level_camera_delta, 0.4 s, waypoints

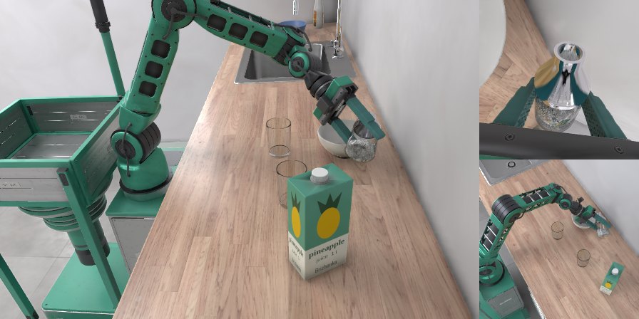R 270 483 770, 46 49 -74, 32 -87 -37, 66. Camera 601, -5 54 84, 100 9 0

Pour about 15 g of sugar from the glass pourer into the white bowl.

R503498521487479525490
